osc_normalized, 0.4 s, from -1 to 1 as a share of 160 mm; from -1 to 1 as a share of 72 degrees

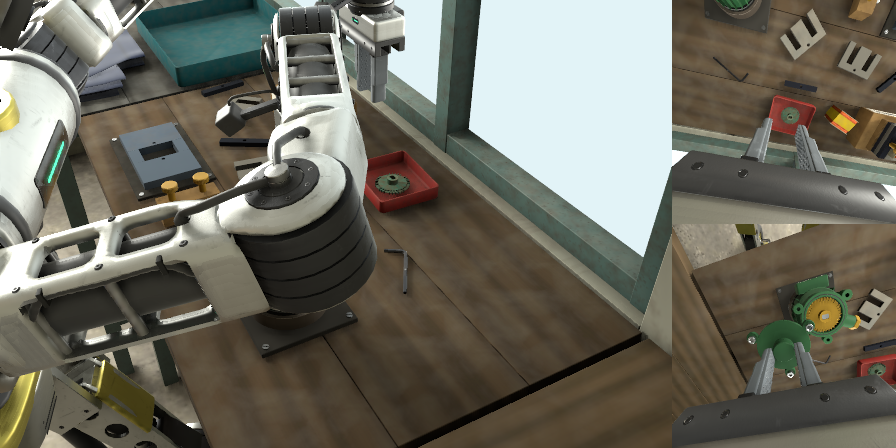R 367 42 204, 0 0 -100, -29 96 0, 29. L 475 323 217, 0 0 -100, -32 95 0, 34. Base. Camera 326 -605 679, 8 79 -60, 99 -12 -3

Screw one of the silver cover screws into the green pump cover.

[-0.177, 0.281, -0.005, 0.002, 0.005, 0.033, 1.00, 0.004, 0.001, 0.000, 0.000, 0.000, 0.000, 0.39, 0.000, 0.000, 0.000]
